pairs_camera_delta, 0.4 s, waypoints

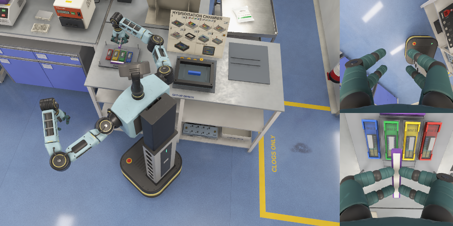R -352 -506 2035, -3 48 88, -99 -10 3, 6, tips 19 -11 110, 19 11 109, -19 11 110, -19 -11 109. L -635 63 1658, -2 48 87, 68 -63 37, 38, tips 19 27 131, 19 -27 131, -19 -27 131, -19 27 131. Base. Camera 1660, 3 -48 -88

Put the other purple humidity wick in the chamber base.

R: position x=+2 y=+0 z=+0 rotation rx=+0.0 ry=-0.4 rz=-0.7 grip=-6 thumb thumb_x=+0 thumb_y=+3 thumb_z=-2 index index_x=+0 index_y=-5 index_z=-3 middle middle_x=+0 middle_y=-6 middle_z=-5 ring ring_x=+0 ring_y=+5 ring_z=-4 | L: position x=+1 y=+0 z=+0 rotation rx=+0.0 ry=-0.1 rz=+0.1 grip=-1 thumb thumb_x=+0 thumb_y=-1 thumb_z=-1 index index_x=+0 index_y=-1 index_z=+0 middle middle_x=+0 middle_y=-1 middle_z=+0 ring ring_x=+0 ring_y=+0 ring_z=+0 | base forward=+10 left=+7 turn_left=+0.0
